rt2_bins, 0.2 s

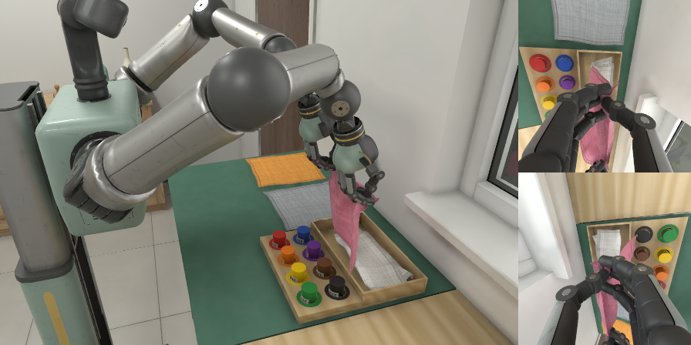R 591 -227 274, 34 0 -94, -94 0 -34, 0, tips 0 -2 143, 23 1 144, 0 14 149, -23 0 143. L 588 -44 269, 35 0 -94, 94 -1 35, 0, tips 0 4 142, 23 0 143, 0 -13 148, -23 -2 144. Base. Camera 175 -890 721, 23 86 -46, 96 -27 -2

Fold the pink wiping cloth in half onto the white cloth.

0 131 127 126 128 128 128 255 128 128 128 128 128 128 128 128 128 128 128 128 129 129 126 128 128 128 255 128 128 128 128 128 128 128 128 128 128 128 128 128 128 128
